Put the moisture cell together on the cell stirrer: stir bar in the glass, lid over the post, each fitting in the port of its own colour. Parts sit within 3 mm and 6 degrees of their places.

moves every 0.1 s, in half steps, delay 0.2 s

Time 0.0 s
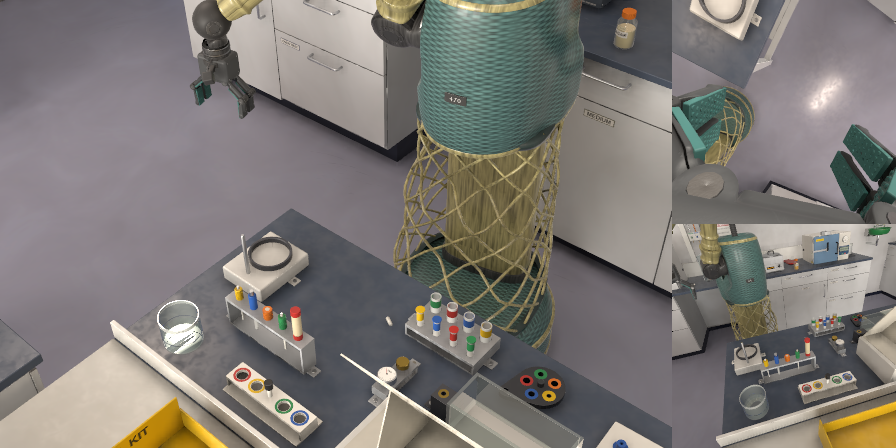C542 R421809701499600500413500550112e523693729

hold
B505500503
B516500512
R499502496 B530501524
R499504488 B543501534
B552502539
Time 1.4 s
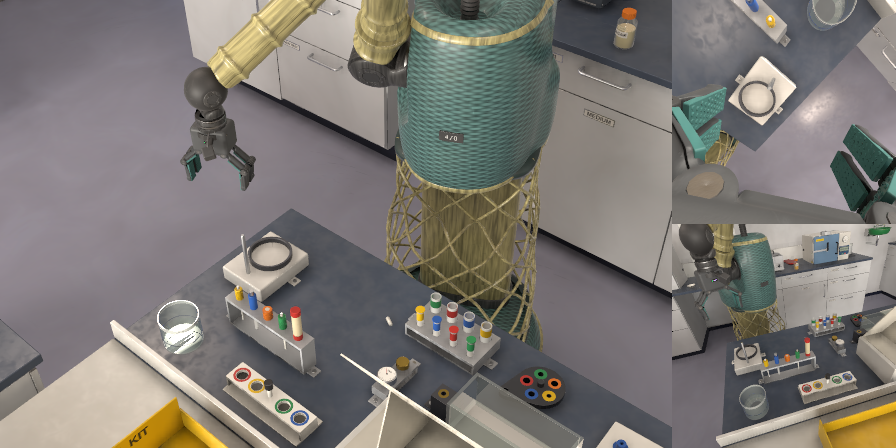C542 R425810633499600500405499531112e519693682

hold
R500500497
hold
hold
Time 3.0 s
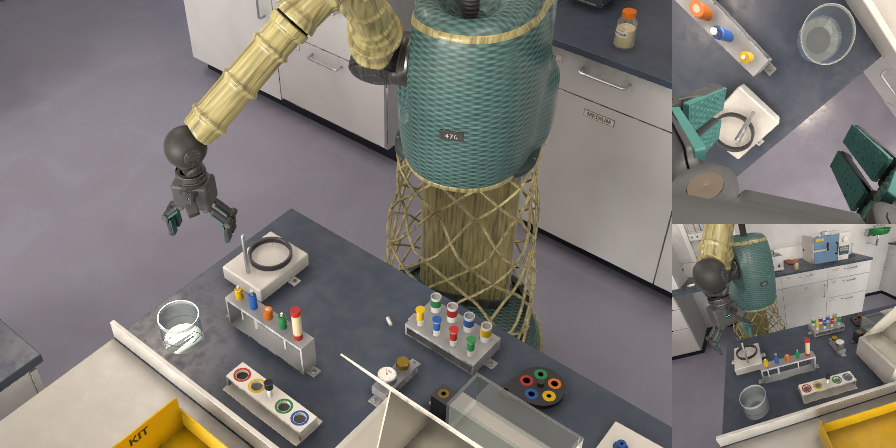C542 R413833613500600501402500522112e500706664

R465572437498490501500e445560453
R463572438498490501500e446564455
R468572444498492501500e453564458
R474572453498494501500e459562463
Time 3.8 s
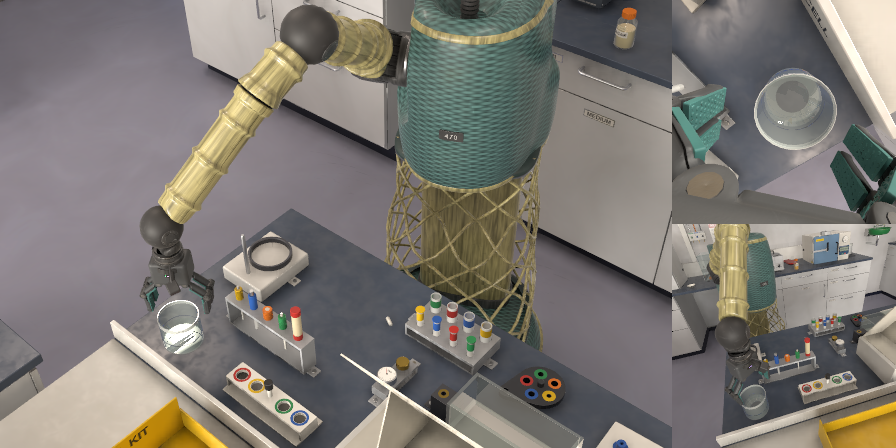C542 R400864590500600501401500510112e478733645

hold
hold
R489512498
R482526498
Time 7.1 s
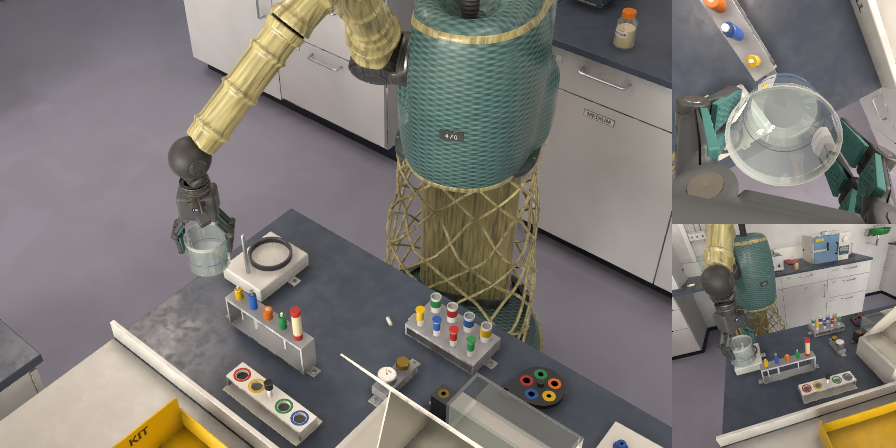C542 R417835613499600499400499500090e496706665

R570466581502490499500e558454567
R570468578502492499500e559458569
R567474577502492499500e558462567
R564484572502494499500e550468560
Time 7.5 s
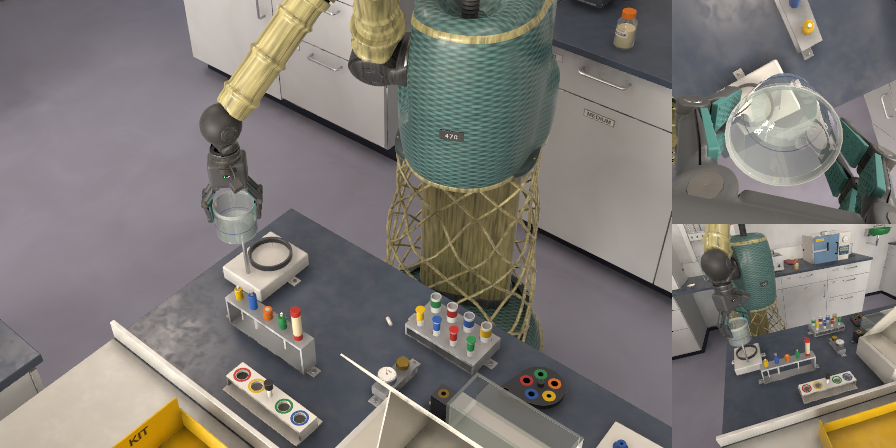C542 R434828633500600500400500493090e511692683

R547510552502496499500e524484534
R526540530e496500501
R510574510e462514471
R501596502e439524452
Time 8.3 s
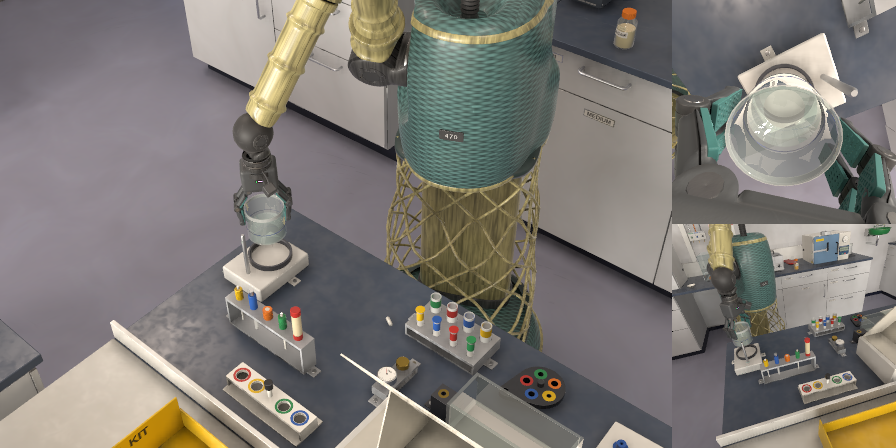C542 R444851645500600501401500489090e503695680

R500520500e480510489
R501506502e493504497
Re501500502
hold
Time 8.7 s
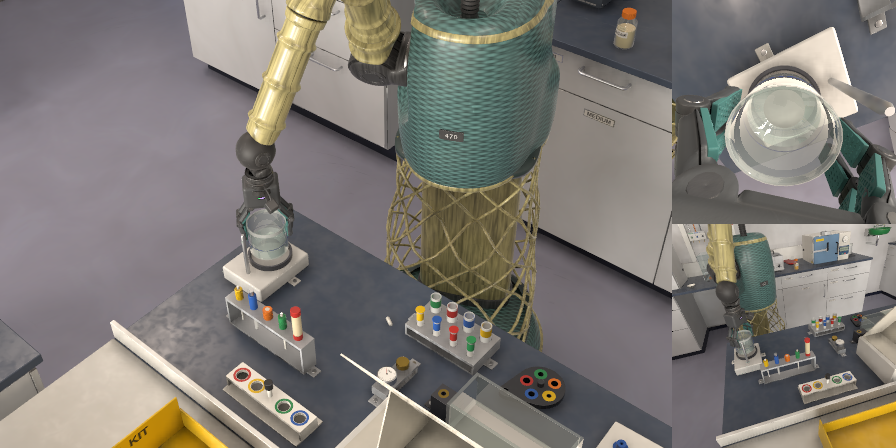C542 R444858645500600500401500489090e497698677

R502496499
hold
hold
R502496499
hold
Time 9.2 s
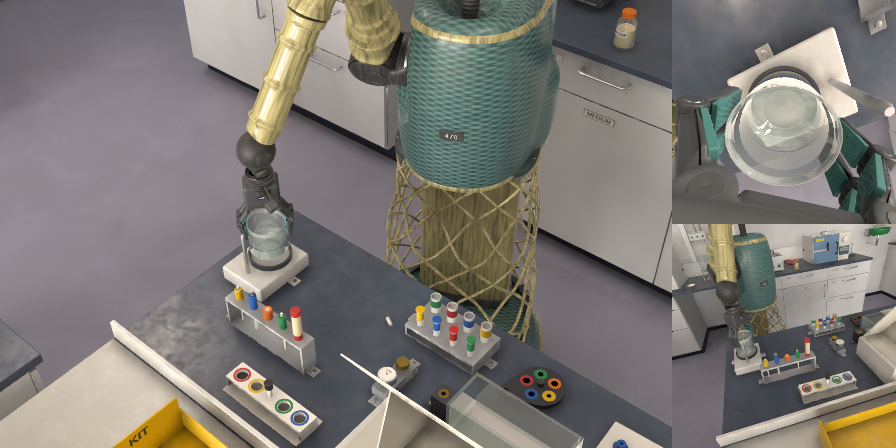C542 R444858645500600500401500489090e498697677

hold
hold
R501508502
R501518502
R500522500
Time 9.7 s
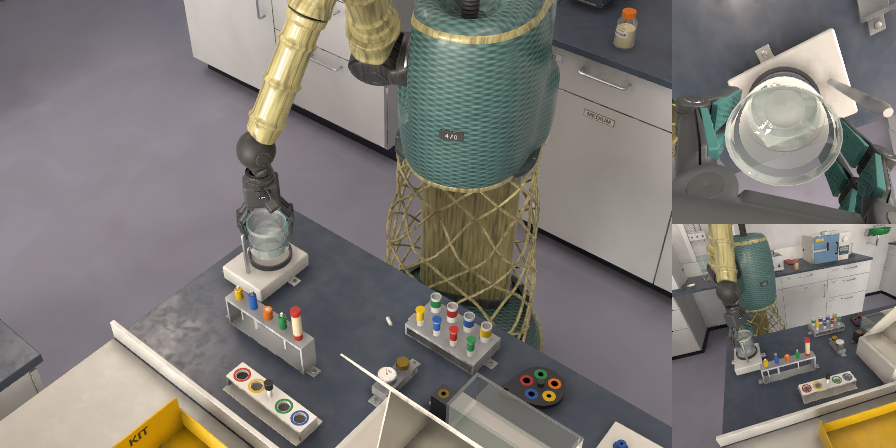C542 R445859645500600500401500489090e497698676

R502522499
R502520499
R501518502
R502512499
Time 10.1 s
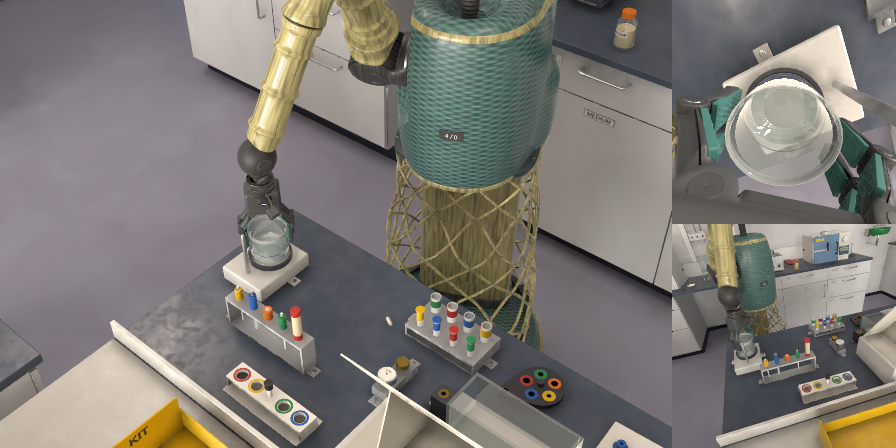C542 R444864645500600501401500489091e493700674

hold
hold
hold
R500500500
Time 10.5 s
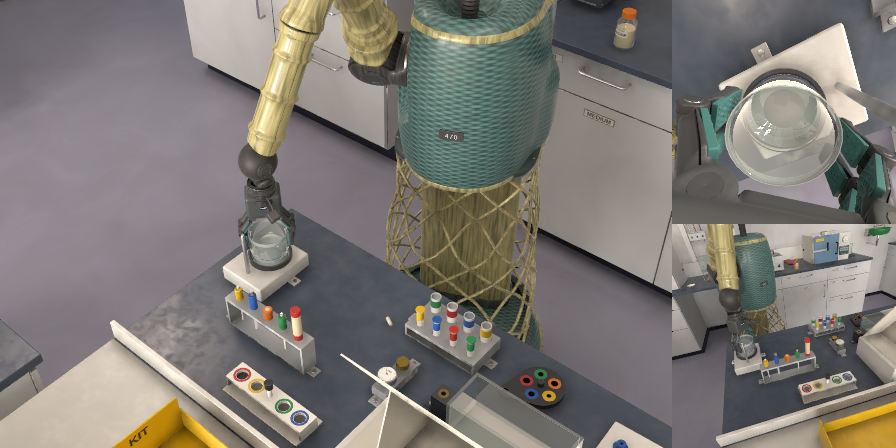C542 R445865645500600500401500489090e492701673

R500504500
R500498500
hold
hold
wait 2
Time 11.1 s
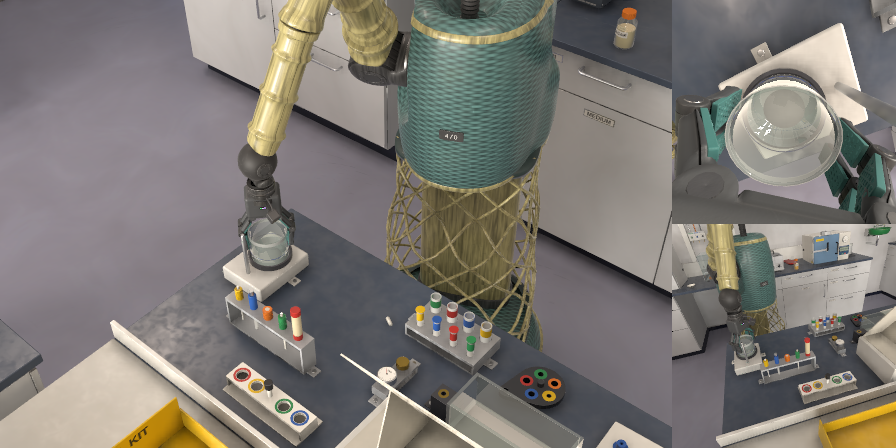C542 R444865645500600500401500489090e492701673

hold
R500500500500500500515
hold
hold
hold
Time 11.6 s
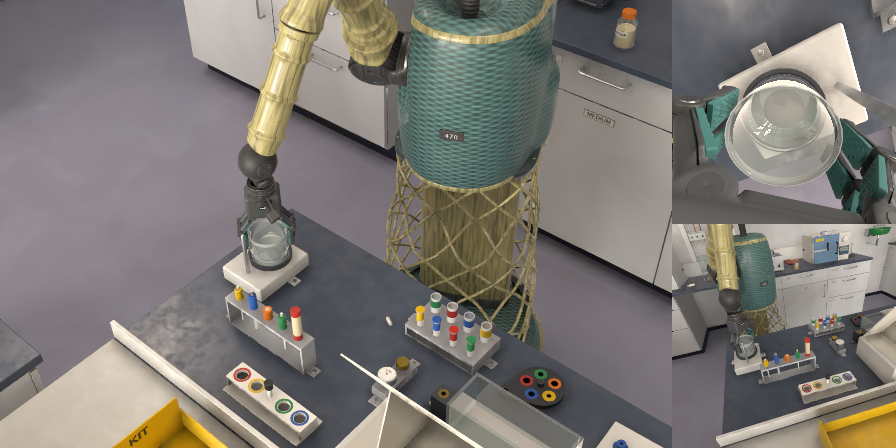C542 R444866645500600500401500489103e492701673

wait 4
R501500502
hold
hold
R500476500
R500448500500500500460
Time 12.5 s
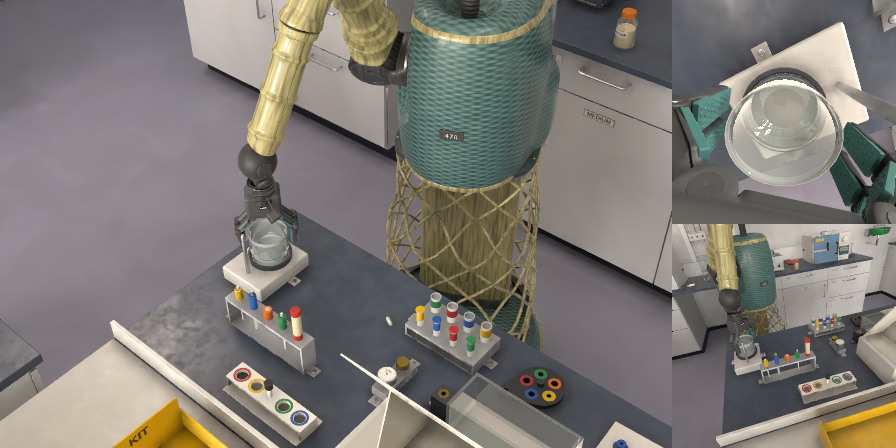C542 R444866645500600500401500489106e491701673

R503422500498500501460
R509414499500498500460e567464543
R526430484500498500460e574476528
R547458466500496500465e571490511
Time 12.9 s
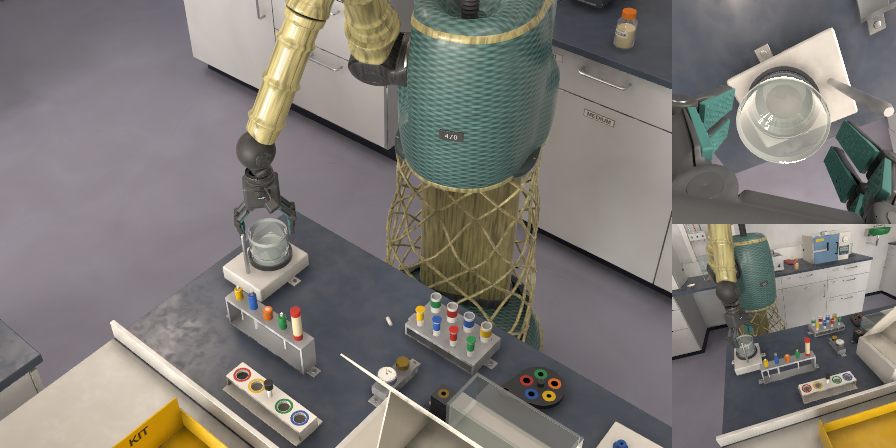C542 R445853645500600500401500489079e502694682

R570488450502492499500e563504492
R583506441502490499500e555510481
R586518439500488500500e550514477
R588522440499488498500
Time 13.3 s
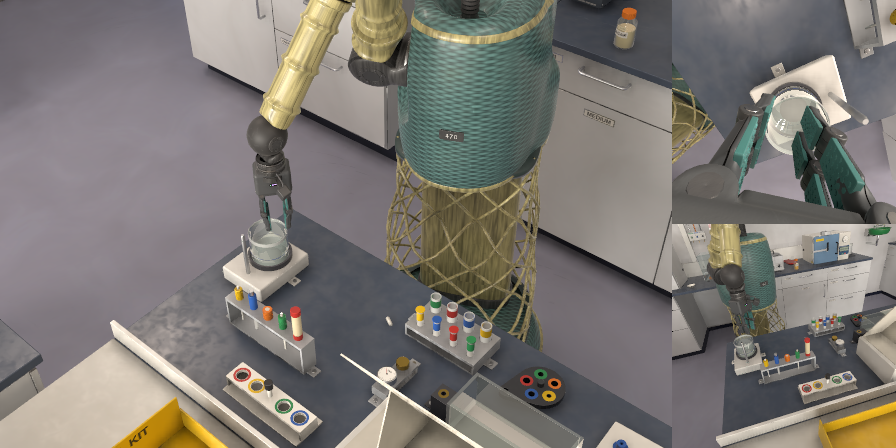C542 R456846637500600500401500485032e517694681

R588522440499488498500e521510485
R589522439499488498500e502506489
R588522440499488498500e485506489
R588522440499488498500e485508486
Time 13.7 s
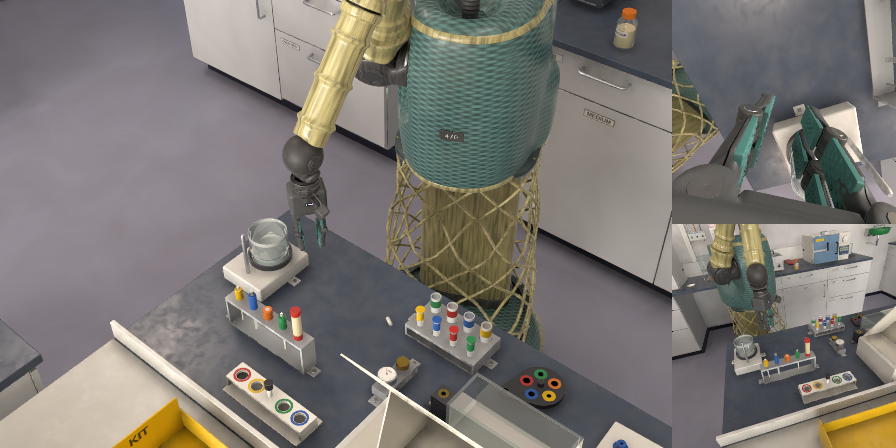C542 R473850625499600500403500477032e524696678

R586522439499488498500e491512480
R588522437499488498500e491516474
R590524436499488498500e495520469
R585530440499490498500e490524465
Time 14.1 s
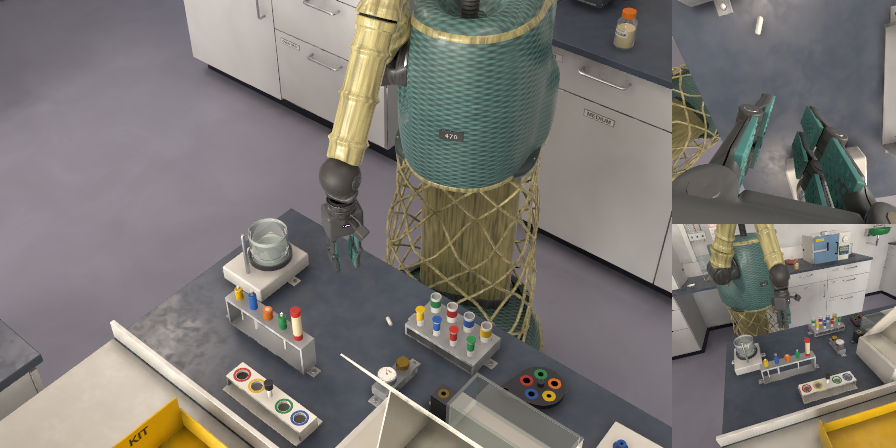C542 R495855611500600501405500467032e524699672

R570542453499492498500e478530459
R551554464e479536453
R526572481e467542447
R510582493e467548443
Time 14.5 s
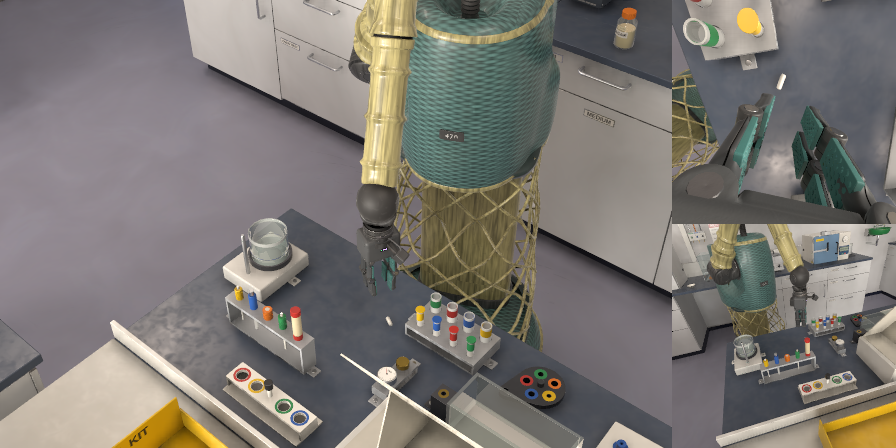C542 R510861600500600501408500461032e523704666

R500572500e476542453
R498550501e490530468
R501524502e497516485
Re499504496
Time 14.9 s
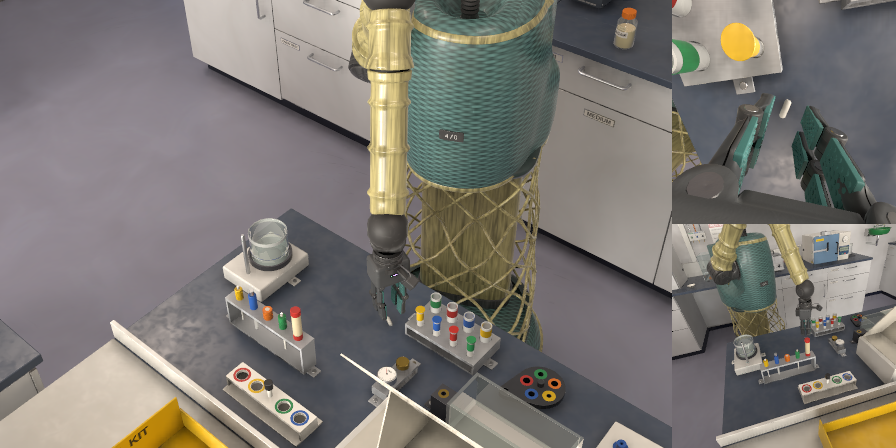C542 R513877598500600501408500461032e518714655

hold
hold
R499514498498502501494
R499528498
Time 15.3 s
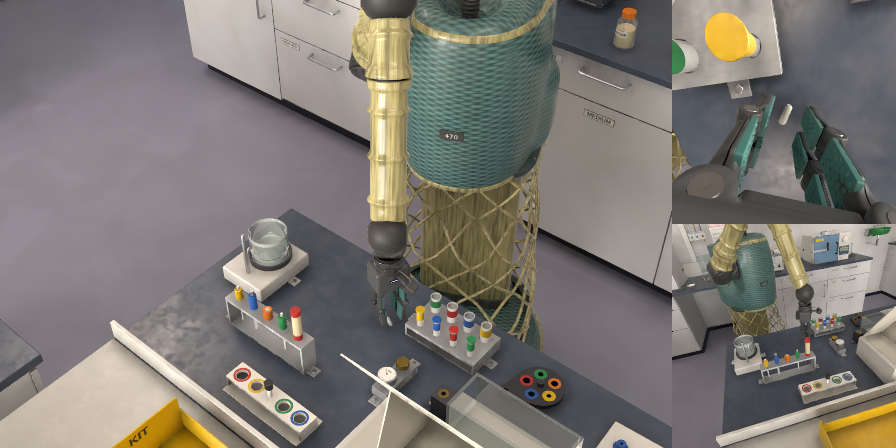C542 R513880598500600500408500461032e518716652

R499530498
R500522500
R501510502
hold
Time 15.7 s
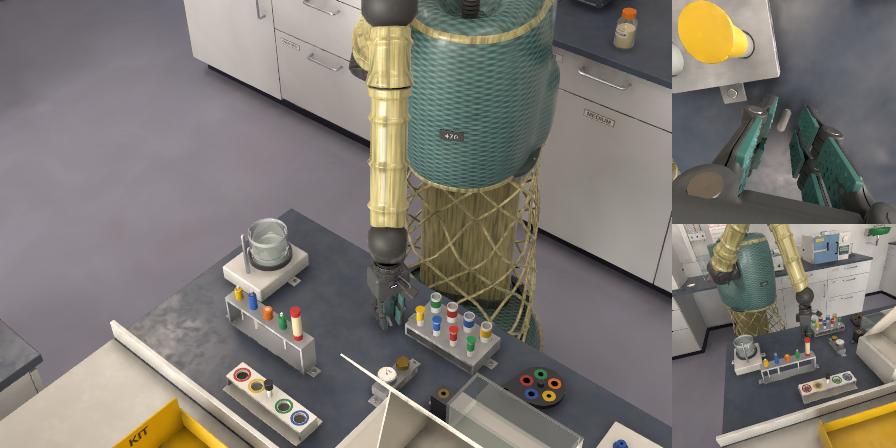C542 R513885597500600500408500462026e518719650

R500502500500500500474
hold
hold
hold
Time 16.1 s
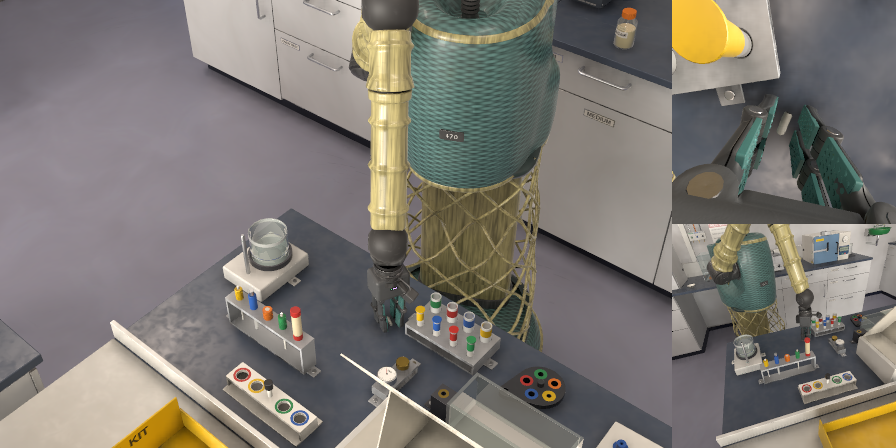C542 R513886597500600499408499462022e518720649

hold
hold
hold
hold
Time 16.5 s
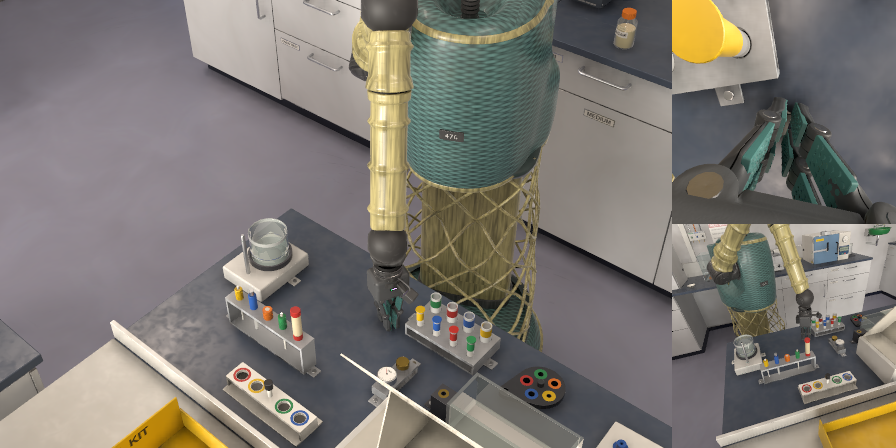C542 R513886597500600499408500462007e518720649

R500476500
R500450500
R501422502
R500408503
R490406507
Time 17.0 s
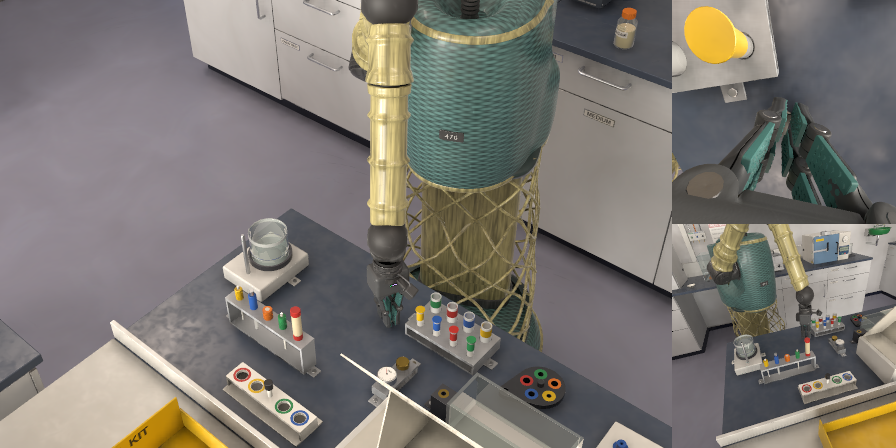C542 R513879597500600499408499462007e518713655

R478418513502498499500
R453440531502492499500
R429458548502486499500
R417474556500484500500
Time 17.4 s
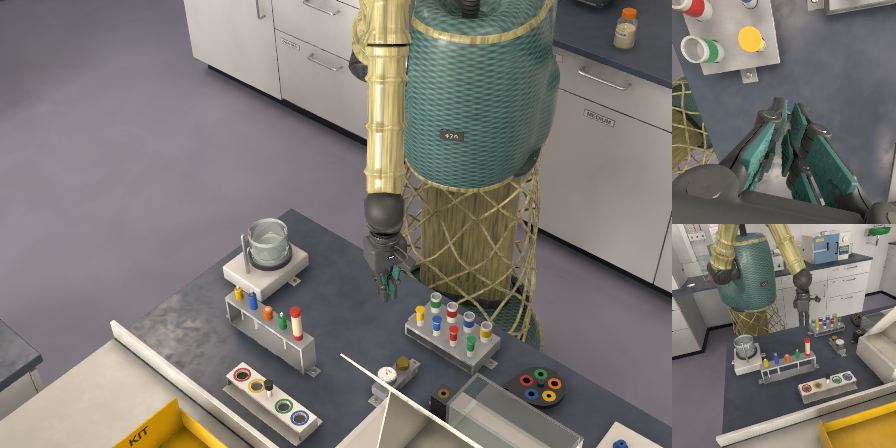C542 R511862599500600499408500461007e517704666

R414484559501484502500
R415486560501482502500
R417486559501482502500
R414486559501482502500e440484547
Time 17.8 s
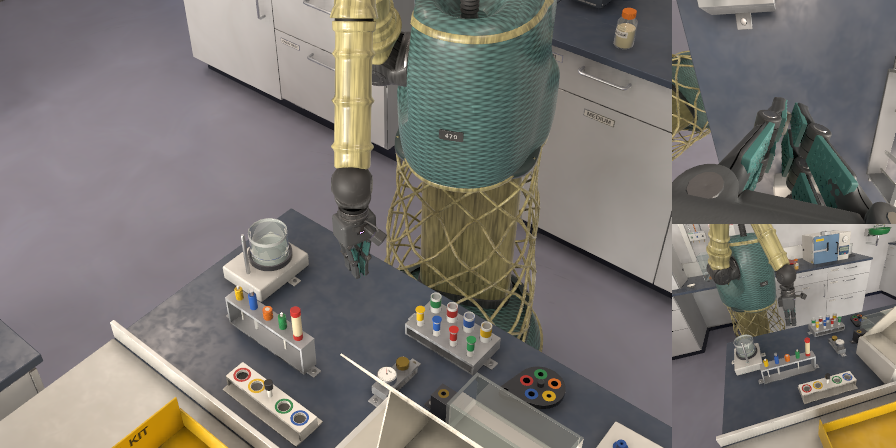C542 R492855612500600499414500450007e498696679

R412488560501482502500e442486549
R414488559500482500500e442488553
R414486559501482502500e440490557
R414484559501484502500e441492559
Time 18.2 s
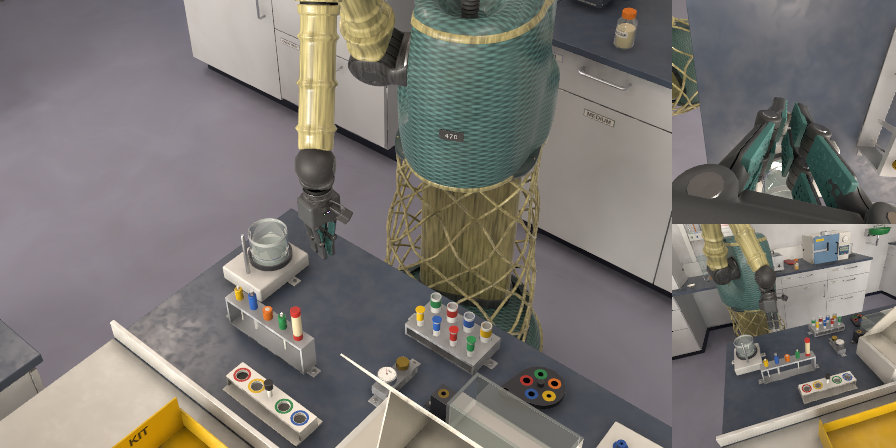C542 R475852624500600500420500440007e487693688

R414486559501484502500
R419494555501486502500
R425504551501488502500
R447516535
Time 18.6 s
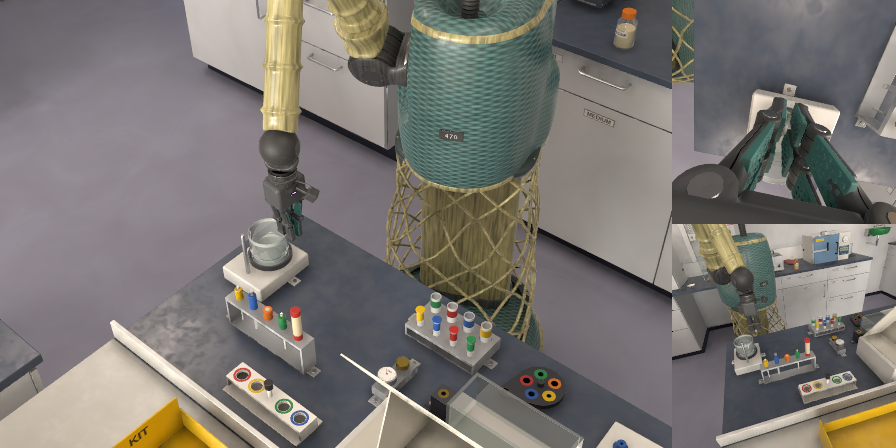C542 R454849638501600500430500429007e469692704

R470522519
R489516505
R500504500
hold
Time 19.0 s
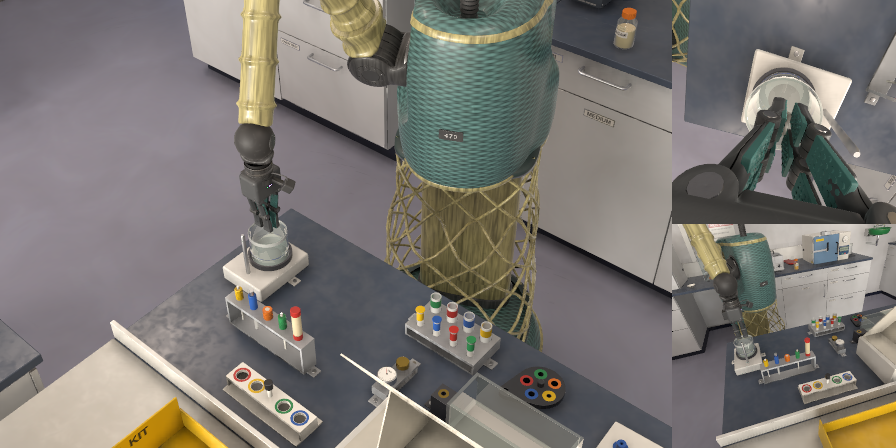C542 R444852645501600500433500426007e464693707

hold
R498518501
R500538503
R501558502
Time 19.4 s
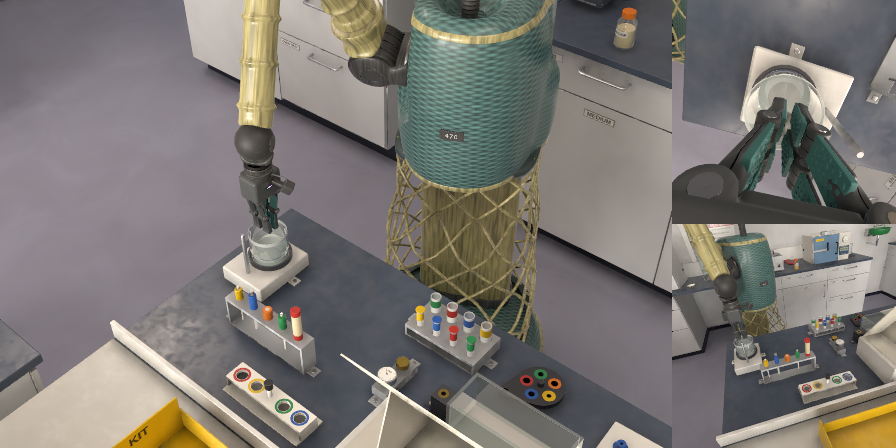C542 R444853645500600500433500426007e464693706

R500568500
R500564500
R500552500
R501536502
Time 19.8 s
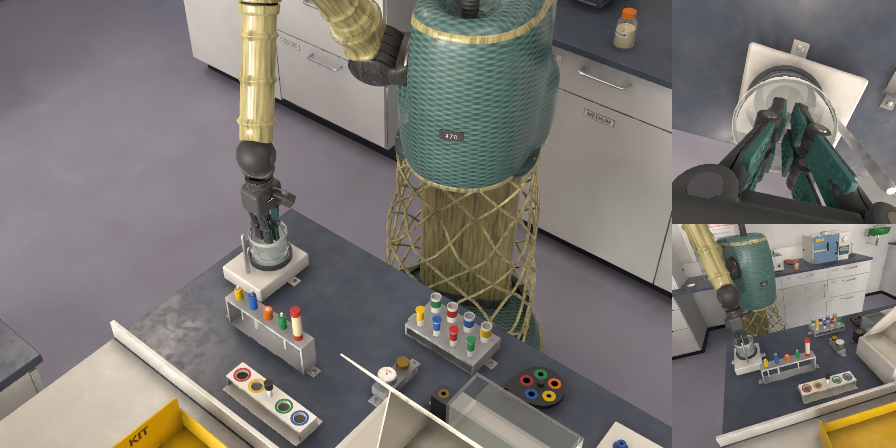C542 R444866645500600501433501426007e459701693

R501526502
hold
R502502499
hold
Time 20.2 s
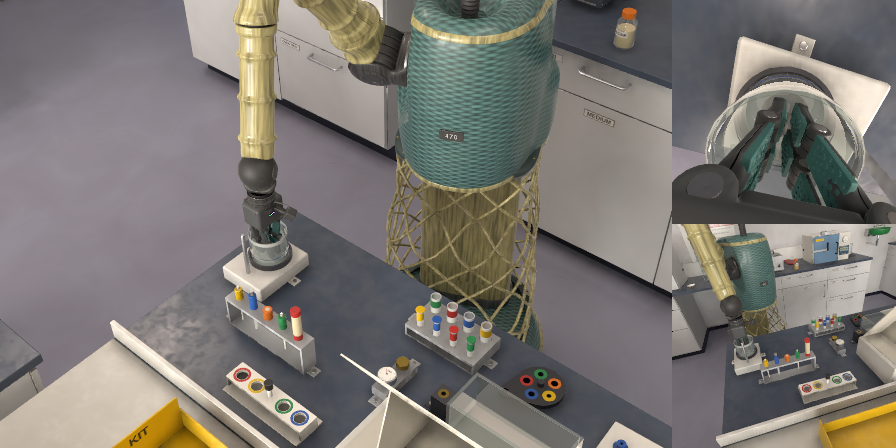C542 R444874646500600500433500426007e458705688

hold
R500500500500500500510
R500500500500500500504
hold
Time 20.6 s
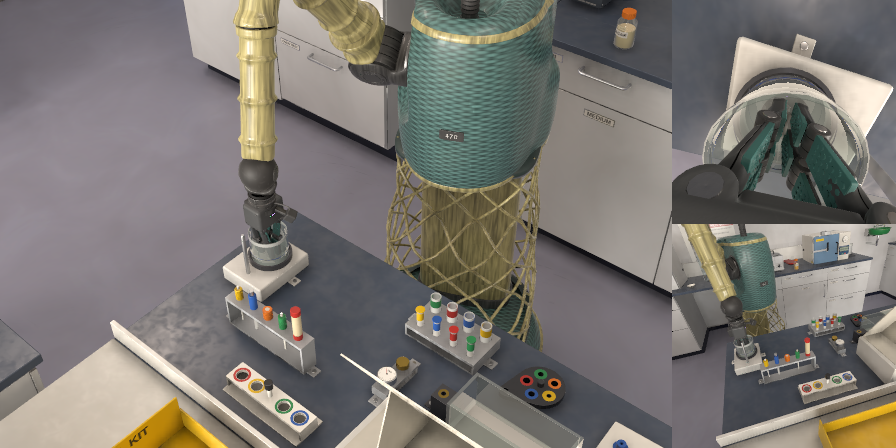C542 R444874645500600500433500426007e458704688

hold
hold
hold
R500474500
R500446500
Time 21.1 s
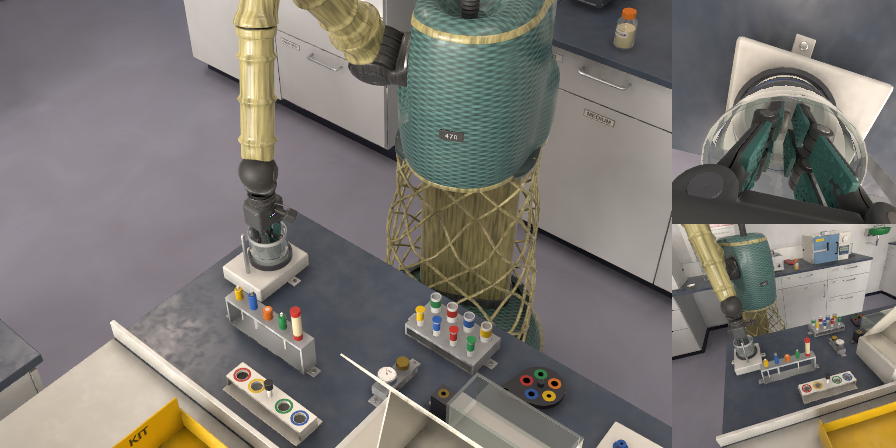C542 R444874645500600500433500426012e458705688

R501418502
R503402500500500500524
R505400497
R511406492
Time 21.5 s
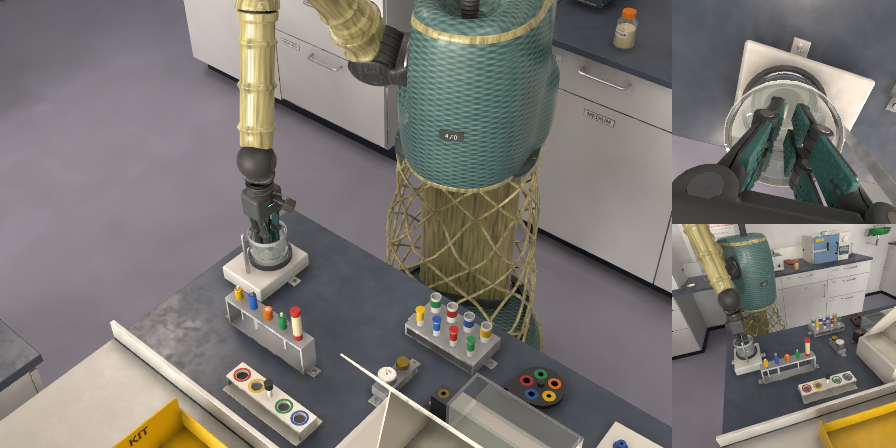C542 R444863646500600500433500426012e461698697

R536432475
R565460456
R582486442501502502500
R590502436500504500500e562498442
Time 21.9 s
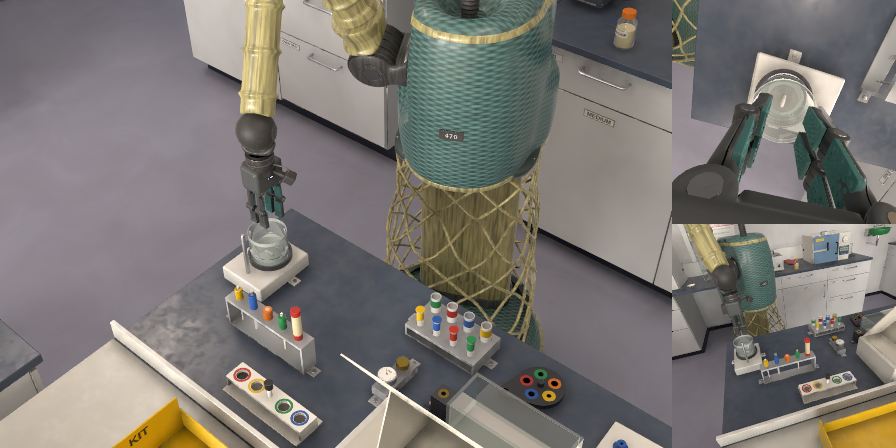C542 R448844643500600499432500426036e468690712

R591510438499504498500
R592510437499506498500
R591510438499506498500
R592510437499506498500
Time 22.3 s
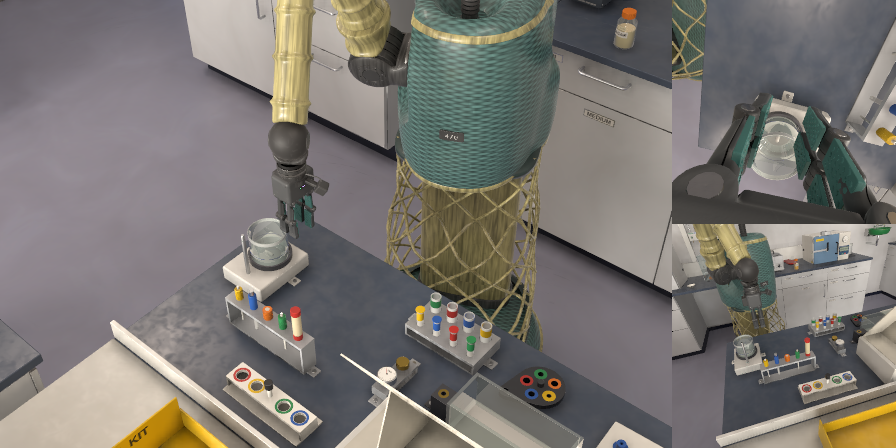C542 R468843629499600500431500428036e484689698

R591510438
R591510438500504500500
R592512437500506500500
R591510435499506498500
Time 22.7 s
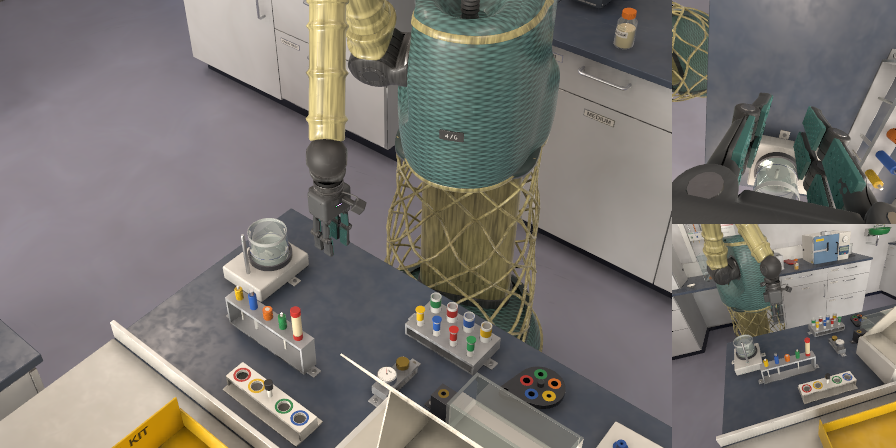C542 R488845615499600500428500431036e497692686

R591510438499506498500
R591510438499506498500
R591510438499504498500
R592510437499504498500e561526459
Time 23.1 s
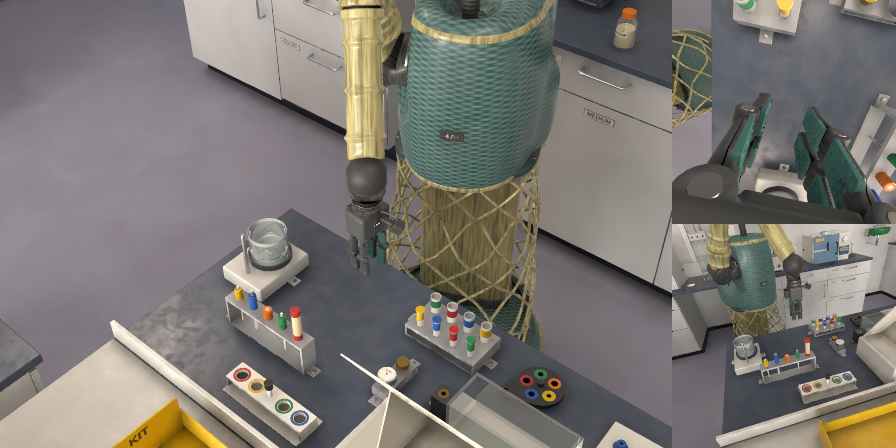C542 R508847602499600500425500434036e510697676

R591510438499506498500e560530460
R591510438499506498500e534532458
R589510439499504498500e511534457
R588510437499504498500e496538453
